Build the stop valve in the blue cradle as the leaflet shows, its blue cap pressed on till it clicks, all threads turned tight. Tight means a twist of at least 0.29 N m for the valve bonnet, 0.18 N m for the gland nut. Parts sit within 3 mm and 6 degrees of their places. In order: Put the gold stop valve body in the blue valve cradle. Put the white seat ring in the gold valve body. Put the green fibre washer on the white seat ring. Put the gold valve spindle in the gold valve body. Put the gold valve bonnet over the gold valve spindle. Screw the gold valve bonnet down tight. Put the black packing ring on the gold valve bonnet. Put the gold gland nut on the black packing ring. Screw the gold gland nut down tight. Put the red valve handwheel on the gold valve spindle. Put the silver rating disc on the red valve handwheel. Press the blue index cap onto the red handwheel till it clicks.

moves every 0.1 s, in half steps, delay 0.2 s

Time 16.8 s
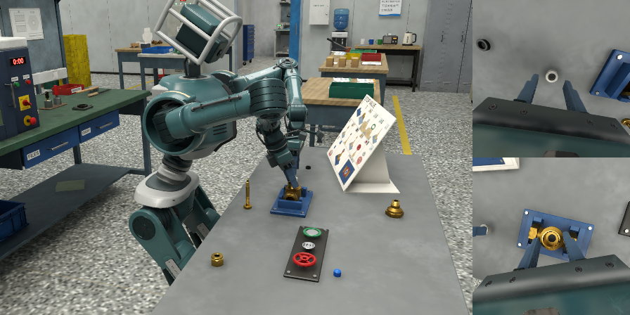C518 R545631583540592507517500401046e517548512 L553642632500600500471500404049e551559702

R511488423498518516500 L500522500e504522499
R511504403497520520525 L502512500500500500473e500510500
R513516395499522520500 L500504500
R512524397499522520500
R512526397499522520500e462522454
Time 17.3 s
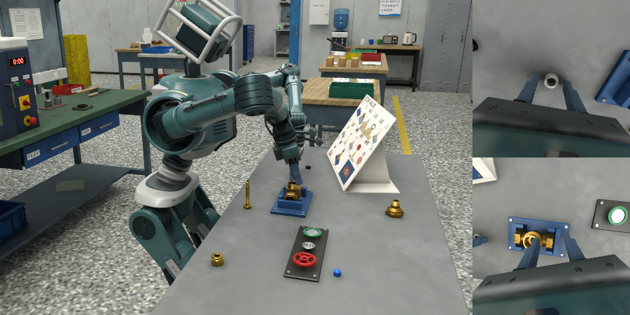C518 R547625567529596501503500400051e508546501 L553649632500600500471500404045e553564701

R512530399501522520500e465522461
R512532399501522520500e470524468
R509532404501522518500 L500502498500500500495
R509530418502520516500
R507530436502514512500 L500500500
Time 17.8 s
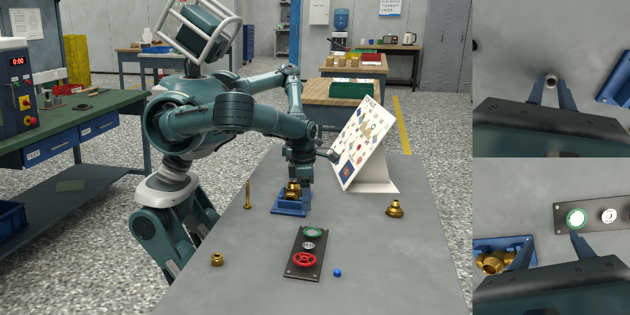C518 R550632539509600498482500402071e497553488 L552649632500600500471500404027e553564701

R505528462
R502522484500502502500
R503512496
hold
hold
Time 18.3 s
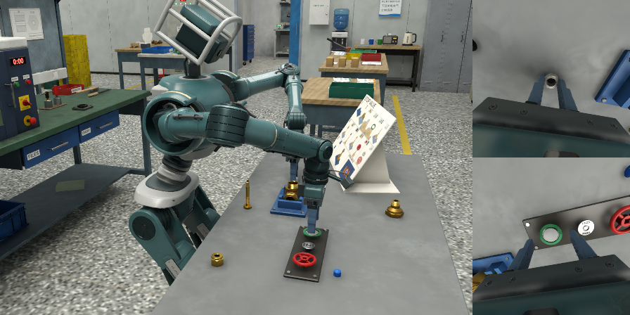C518 R552640524500600500472500404071e494559485 L552649632500600500471500404027e553564701

L500482498
L499462490
L497450465
L492448438
L491452418
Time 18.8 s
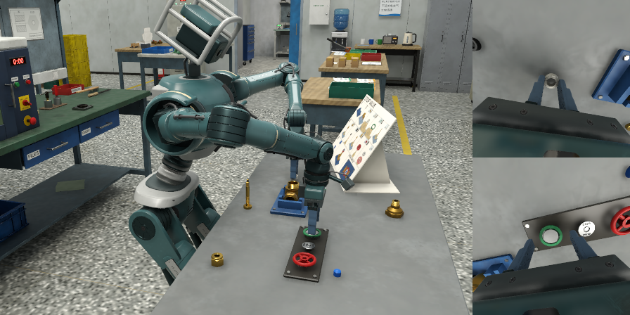C518 R552640524500600500472500404071e495559485 L553646632500600500471500404027e552562701

L489458408
L487464403500500500500
L487466403e522472402
L487468401
L489470404
